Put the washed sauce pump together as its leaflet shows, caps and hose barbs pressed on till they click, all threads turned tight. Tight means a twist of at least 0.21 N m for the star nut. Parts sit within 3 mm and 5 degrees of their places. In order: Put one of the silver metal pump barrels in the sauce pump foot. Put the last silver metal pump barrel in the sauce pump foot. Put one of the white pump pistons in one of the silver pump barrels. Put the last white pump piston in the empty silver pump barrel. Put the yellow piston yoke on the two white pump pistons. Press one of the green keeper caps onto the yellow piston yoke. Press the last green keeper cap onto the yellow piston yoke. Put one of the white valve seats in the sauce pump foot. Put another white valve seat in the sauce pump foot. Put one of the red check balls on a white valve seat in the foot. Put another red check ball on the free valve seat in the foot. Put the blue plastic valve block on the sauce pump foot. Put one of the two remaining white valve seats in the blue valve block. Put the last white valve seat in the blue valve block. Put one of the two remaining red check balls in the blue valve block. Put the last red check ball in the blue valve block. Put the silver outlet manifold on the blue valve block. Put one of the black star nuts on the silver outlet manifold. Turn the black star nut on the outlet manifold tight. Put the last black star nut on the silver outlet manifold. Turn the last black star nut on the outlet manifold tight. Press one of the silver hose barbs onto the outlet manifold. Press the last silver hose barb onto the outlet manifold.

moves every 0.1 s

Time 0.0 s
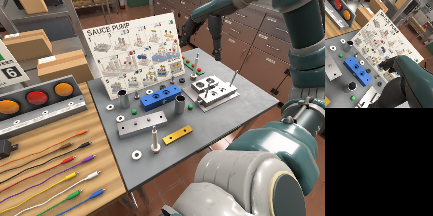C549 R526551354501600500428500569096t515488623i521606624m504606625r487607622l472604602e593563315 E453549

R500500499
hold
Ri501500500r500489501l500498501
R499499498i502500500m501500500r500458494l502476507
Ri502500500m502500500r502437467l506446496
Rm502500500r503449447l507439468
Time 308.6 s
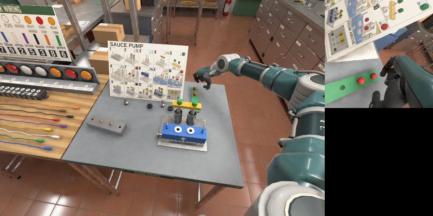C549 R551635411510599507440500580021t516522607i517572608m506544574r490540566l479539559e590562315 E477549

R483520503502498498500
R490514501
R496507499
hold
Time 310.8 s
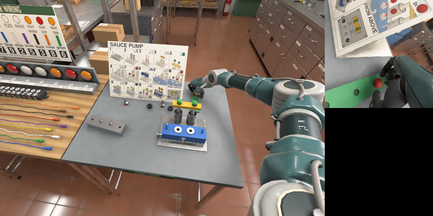C549 R547651411511599509439500579019t516523607i517571607m506544574r490540566l479539560e585569318 E477549

Rt501503500i501497500
Rt501505500i501495500
hold
Ri500495500
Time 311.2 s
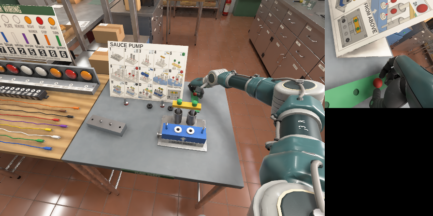C549 R547651411511599509439500579013t517527607i518567607m506544574r490540566l479539560e585569318 E477549

Ri500495500
Rt500501500i500495500
Rt500502500i500498500
Rt500504500i500501500
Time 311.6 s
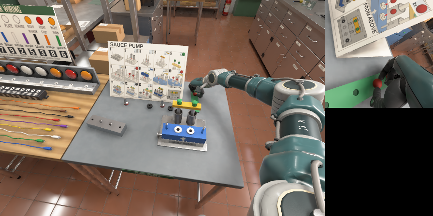C549 R547651411511599509439500579009t517529607i518563608m506544574r490540566l479539560e585569318 E477549

Rt500504500
Rt500504500
Rt500499499i500498499
Rt501501498i501495498m500500497r500500498l500500498
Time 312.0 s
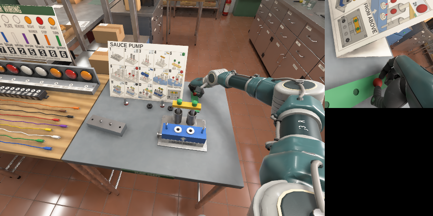C549 R547651411511599509439500579007t517531606i518564607m506544574r490540566l479539560e585569318 E477549

R499497498r500500497l501500497
R499489498t500503499m500500497r500500497
R499478498m500500497r500500497l501501497
R498463497m500500497r500500497
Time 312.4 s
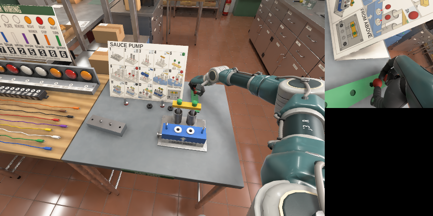C549 R547648411511599509439500579007t518531606i518563607m507544571r490540563l479539557e586567318 E477549

R497452496i500496499m500500497r500500497l500500498
R495445491m500500497r500500497l500500498e514479492
R493443486e515478490
R491445478t501504498m500500497r500501498l500501498e518480485
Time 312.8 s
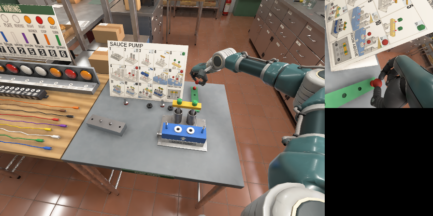C549 R546627408511599509439499579007t517531607i518562608m507544567r490540559l479540554e592558314 E477549

R488449471e518484484
R484455464
R481460459499499500500t500504498m500501499r499501499l500501499
R479468454
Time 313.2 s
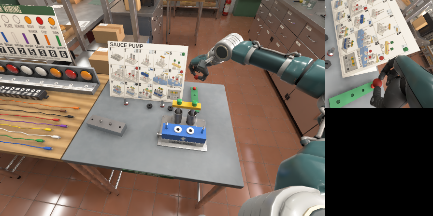C549 R540609396511599509439499579007t518531606i518563608m507544565r490541558l478541552e600553306 E477549

R479475450
R479483447
R479489445
R479498443499500499500
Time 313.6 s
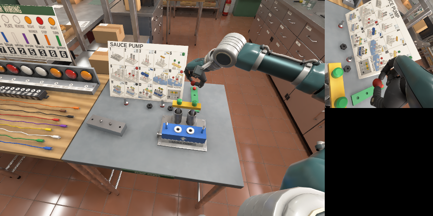C549 R532601375511599509439499579008t518531606i518563608m507545564r490542557l478542552e606553298 E477549

R480504443
R482511444
R483516445
R486521446
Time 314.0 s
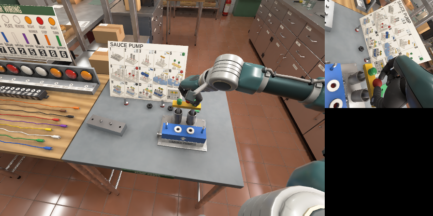C549 R524605351511599509439499579008t518531606i518563608m507545564r490542557l478542552e609554293 E477549

R490525449
R500532460
R510537473
R517537489
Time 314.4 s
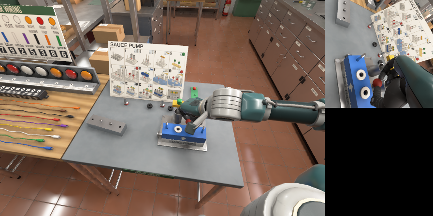C549 R525619336511599509439500579008t518531606i518563608m507545564r490542557l478542552e612555287 E477549

R518531499500500499500
R512524503
R506517501
R501509499
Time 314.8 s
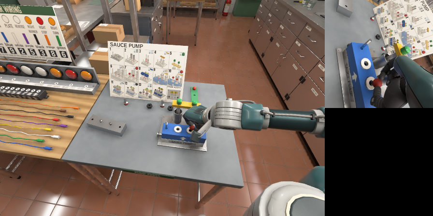C549 R530627337511599508439500579008t518531606i518563608m507545564r490542557l478542552e613555284 E477549

hold
R500499499
R500499499
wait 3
R499500500
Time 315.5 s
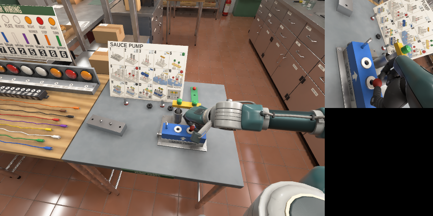C549 R530628337511599509439500579008t518531606i518563608m507545564r490542557l478542552e613555284 E477549

hold
hold
hold
R498503499t499503499i501495498r500501500
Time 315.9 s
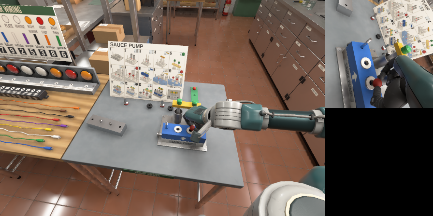C549 R530628338511599509439500579008t518531606i518563608m507545564r490542557l478542552e613555285 E477549

R497507500
R496509501
R497508501t500503499i501497498
R498504500t500501499i500499499
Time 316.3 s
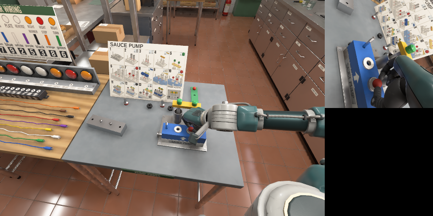C549 R529631338511599508439500579008t517531607i518562608m507545564r490542557l478542552e612556287 E477549

R499501499t501500500i500501500
Rt500498500i499502500
Rt500497500i500502500
Rt500497500i500503500
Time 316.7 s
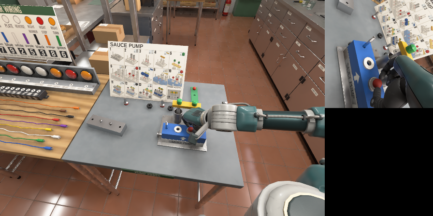C549 R529632338511599509439500579011t517528607i518564608m507545564r490542557l478542552e612556287 E477549

Rt499494501i499506500m500499504r500500502l500499502
Rt500496500m500500506l501498505
Rm500500506r500497504
Rm500500506r500498504l500500503
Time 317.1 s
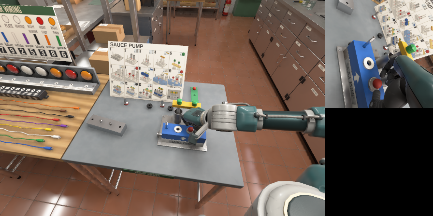C549 R529632338511599509439500579018t517524607i517570608m507544570r490541561l479540556e612556287 E477549

R499498499t500498500i500502500r500498504l500500502
R497491499t500497500i500502500r500500502l500500502
R493480499500501500500i500502500r500500502
R485468499m500500501r500500502
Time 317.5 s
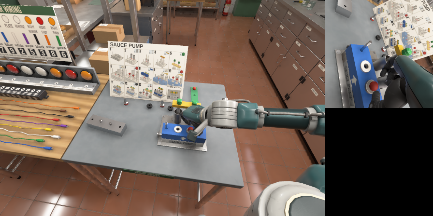C549 R528628339511599508439500579021t517522607i517572608m507544574r490540564l478540558e612556287 E477549

R476459500r500500502l500500501
R468454501500501501500
R465453502
R467453508499503501500
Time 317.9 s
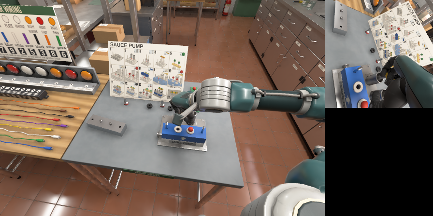C549 R515609340511599508440499580022t517521607i517572608m507544574r490540566l478540559e607555296 E477549

R475456516499506501500l501499500
R497471528499510502500
R519489537500513502500
R535505541500514502500
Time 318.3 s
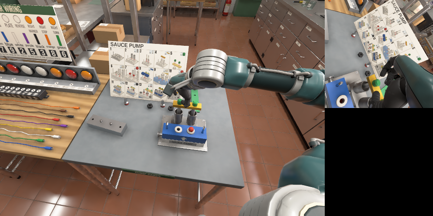C549 R516599352509599506453499588022t517521607i517572608m507544574r490540566l479539559e603553303 E477549

R538513541500513502500
R536518542500513502500
R531520544500513502500
R526521546500513502500
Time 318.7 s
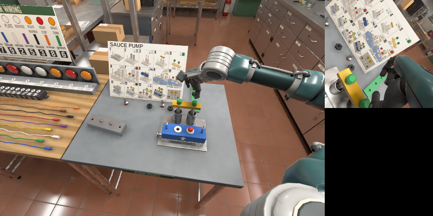C549 R530607370507600503470499595022t517521607i517572608m507544574r490540566l479539559e605555300 E477549

R523521548500513502500
R520522550500513503500
R517522550500512503500
R514523551500512502500e479493526
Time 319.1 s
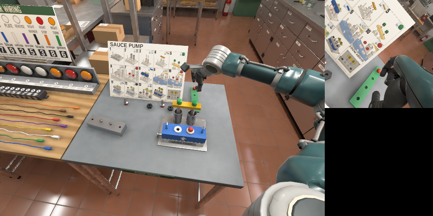C549 R538615388504600501485500599022t517521607i517572608m507544574r490540566l479539559e600557306 E477549

R512522551501512502500e474491528
R511521552501512502500
R510526549500512502500
R510530546500511502500
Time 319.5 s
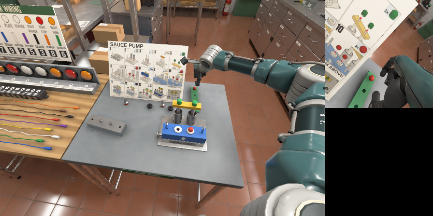C549 R544626412501600499503501600022t517521607i517572608m507544574r490540566l479539559e588557317 E477549

R508534540501510501500
R506534529501507501500
R503531518501505501500
R501524508
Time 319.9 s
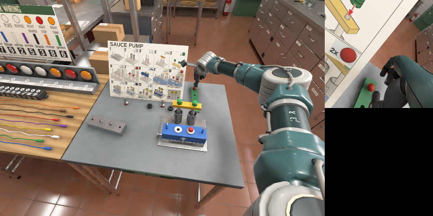C549 R546639423499600499513501599022t517521607i517572608m507544574r490540566l479539559e576564324 E477549

R499518502
R499509499
hold
hold
hold
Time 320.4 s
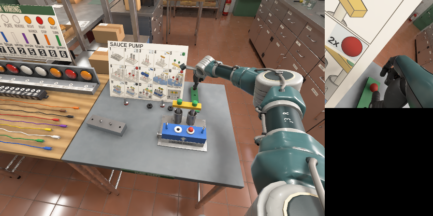C549 R546643423500600500513500599022t517521607i517572608m507544574r490540566l479539559e574566325 E477549

hold
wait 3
R503503497t500502499i500498499
R506508497t500505499i501496499m500500497r500501498l500501498
R506514498t500502500i500499500m500499500r500501500l500501500
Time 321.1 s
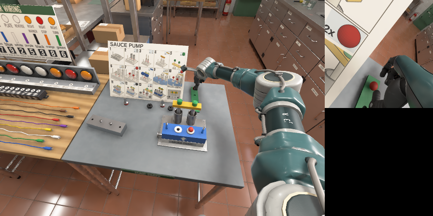C549 R548645423500600500513500599018t517524606i517570607m507544573r490540565l479539558e574567325 E477549

R502515499m500500501r500500501l500500501e491507503
R500514498t500498500
R499510498
hold
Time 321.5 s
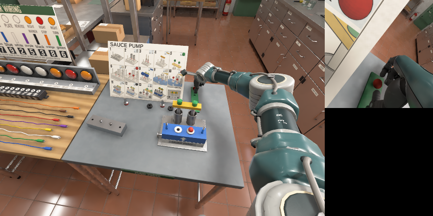C549 R548651423500600500512501599019t517523606i517571608m507544575r490540566l479539560e572570326 E477549

R499501498
hold
Rt500504500i500495500
hold
Rt500504500i500495500
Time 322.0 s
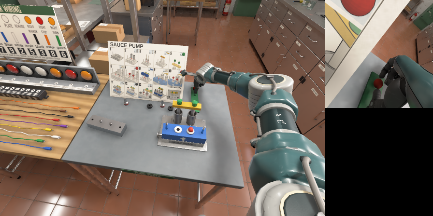C549 R548651423500600500512500599014t517526606i517567608m507544575r490540566l479539560e572570326 E477549

Rt500503500i500495500
Ri500495500
Rt501502500i501495500
Rt500503500i500499500
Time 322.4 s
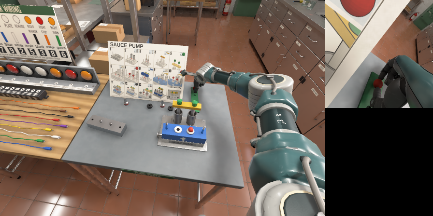C549 R548651423499600500512500599009t517529606i518562608m507544575r490540566l479539560e572570326 E477549

Rt500503500i500501500
Rt500500499i500498499m500500499
Rt500501499i501494498m500500497r500501498l500500498
R499495496r500500497l501500497
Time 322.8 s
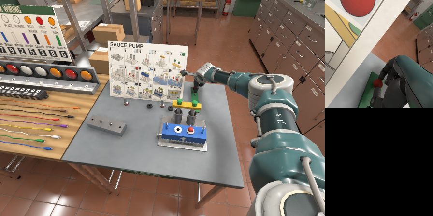C549 R548651423500600500512500599008t517529606i518561608m507544573r490540565l479539559e572570326 E477549

R497488491500501499500t501503499m500500497r500500497
R493480482500502499500m500500497r500500497l501501497
R489473472500503500500t500503498m500500497r500500497
R486470464500503500500m500500497r500500497l500500498
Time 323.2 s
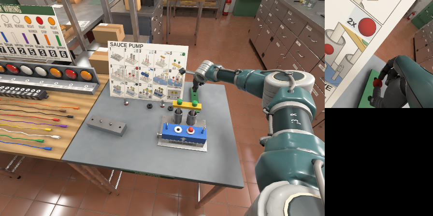C549 R545643415500600500516500599008t518530607i518562608m507544569r490540561l479540555e579565323 E477549

R484468459500503500500m500500497r500500497l500500498
R482468456500503500500
R482468455499504500500m500500497r500501498l500501498
R482469455499504500500
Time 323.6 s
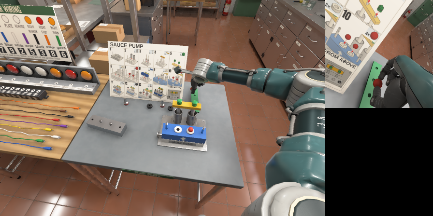C549 R539632401500600501520499598008t518530607i518562608m507544566r490540559l479540553e589560316 E477549

R482469455499504500500e514488489
R482469455499503500500r500501499l500501499
R482470454499503500500
R482470454499504500500
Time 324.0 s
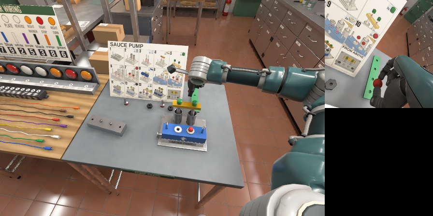C549 R532619381500600501525499597008t518530607i518562608m507544565r490542558l478541552e595555311 E477549

R482470455499504499500
R482469455498504499500
R482469454498503500500
R481469454499503500500
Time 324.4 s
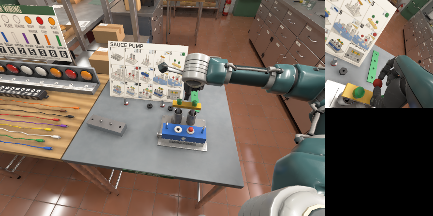C549 R525606363499600501531499595008t518530607i518562608m507544565r490542558l478541552e596553310 E477549

R481470454499504500500e494488505
R481477453499504499500
R480487452499504499500
R482507457499503499500
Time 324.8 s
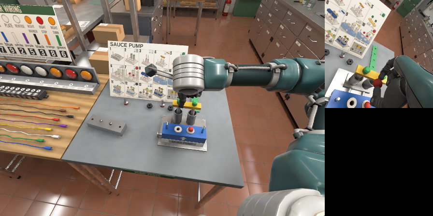C549 R518599345500600501536499593008t518530607i518562608m507544565r490542558l478541552e593549314 E477549

R487529468498503499500
R493546481
R497551492499501500500
R499547497
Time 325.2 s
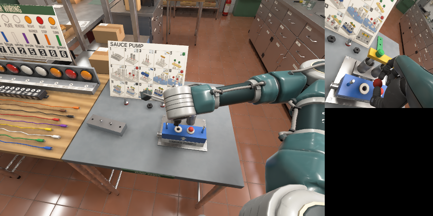C549 R516616339500600500538500592008t518530607i518562608m507544565r490542558l478541552e588555318 E477549

R499539498e497512502
R499529498
R499520498
R500512499
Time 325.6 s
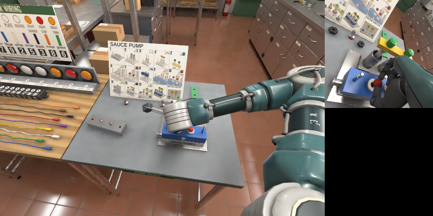C549 R515627338500600500538500593008t518530607i518562608m507544565r490542558l478541552e586559319 E477549

hold
R499500499
hold
hold
R500502499t498502498r499501500
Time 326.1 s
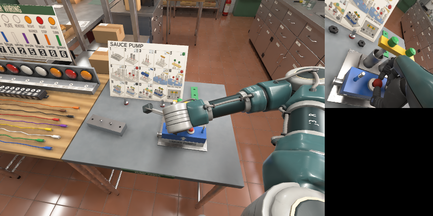C549 R515628339500600500538500593008t518530607i518562608m507544565r490542558l478541552e586560319 E477549

R501505500
R502508500
R502507500t500501499i501496498
R501504500i500498500
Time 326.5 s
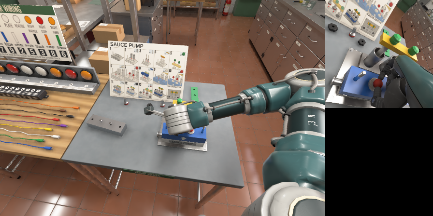C549 R516631339500600500538500593008t517530606i518562608m507544565r490542558l478541552e587561319 E477549

Rt501499500i500501500
Rt500498500
Rt500497500i500502499
Rt500497500i500503499
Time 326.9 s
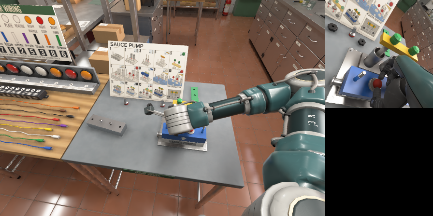C549 R516631339500600500538500593011t517528606i518564608m507544565r490542558l478541552e587561318 E477549

Rt499495501i499507500m500500502r500499501l500499501
Rt499496500i499506500m500499505r500500503l500500503
Rm500500506r500498506l501498505
Rm500500506l500500503
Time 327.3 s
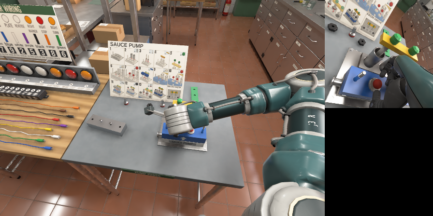C549 R516631339500600500538500593018t516523606i517570608m507543570r490541562l478540556e587561318 E477549

R499498498m500500504r500499504l500500502
R498492498m500500503l500500502
R496483498500499500500r500500502
R488474497500496500500
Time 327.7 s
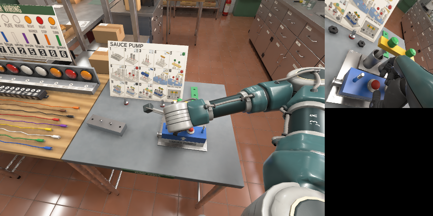C549 R516628339500600500537500593018t516523606i517570608m507543574r490540565l478540558e587560318 E477549

R479470496500494500500l501500501
R470476495500491500500
R468484495500490500500l500499501e479492514
R473491495500491500500l500499501
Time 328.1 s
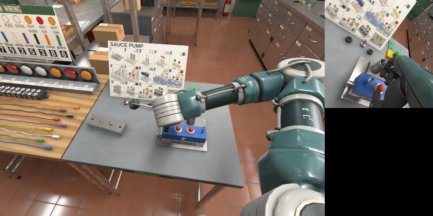C549 R504619338500600500525500597018t516523606i517570608m507544574r490540566l478539559e580557323 E477549

R481494496500494500500
R490497497
hold
hold
hold
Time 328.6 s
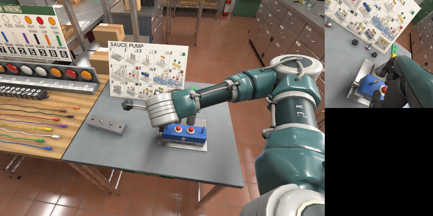C549 R501618337500600500522500598018t516523606i517570608m507544574r490540566l478539559e576556326 E477549

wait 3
R500501499
hold
hold
R499499498
hold
Rt501500501i500501502m499500501
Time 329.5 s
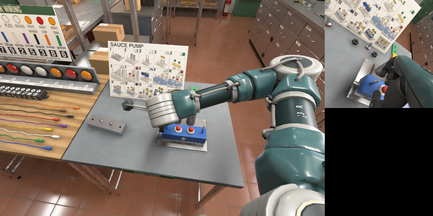C549 R501618337500600500522501598018t516523606i517570608m507544574r490540566l478539559e576556326 E477549

Rt501495508i499508510m499501512r500500503l501500501
Rt502482517i501521517m498511533r500501525l501498514
Rt499472516i503528514m498539547r498526550l499510538
Rt500471508i504522506m498559537r496558550l494540546
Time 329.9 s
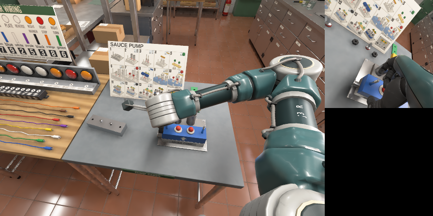C549 R501618337500600500522500598052t518506623i517593626m504555609r489542594l480537577e576556326 E477549

Rt497482500i504510500m500551517r497559529l490562528
Rt498492498i502506498m500524501r500535507l492551506
Rt498497499i501504499m500509499r501515498l499525496
Rr501509498l502509496
